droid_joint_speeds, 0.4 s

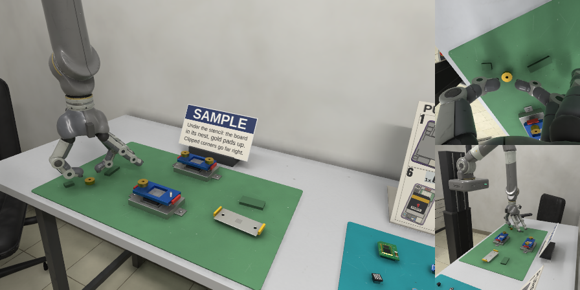R joints -10 50 -1 126 6 6 18, 446 62 857, 0 -1 -100, 95 -30 0, 27, tips 0 -26 158, 30 124 157, 0 24 160, -30 123 158. Torso joints 915. Camera 59 -571 1254, 77 49 -41, 56 -83 6

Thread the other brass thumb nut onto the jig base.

[0.01, 0.09, 0.01, -0.04, 0.02, -0.06, 0.01, 0.82, 0.000, 0.000, 0.000, 0.000, 0.000, 0.000, 0.000, 0.000, 0.000, 0.000, 0.000, 0.000, 0.000]
